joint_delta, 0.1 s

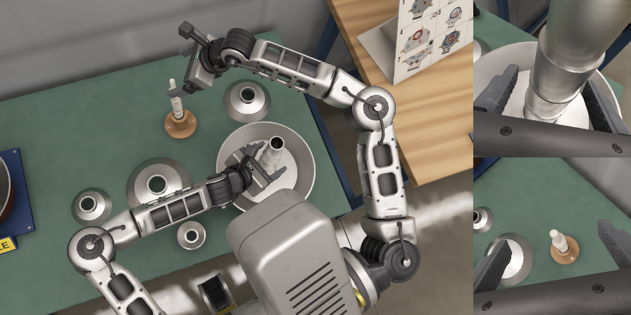R joints 110 21 -101 64 -66 55 -8, 633 -36 1056, 43 48 -77, 75 -66 0, 101. L joints 91 18 -103 110 -122 24 34, 377 -160 919, 16 -83 -54, -98 -19 0, 76. Torso joints 338. Base. Camera 167 120 1937, 24 -19 -95, -48 -87 5

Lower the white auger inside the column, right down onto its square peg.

R488490497491496489498460 L538532485535518487507500 T498 B500500500
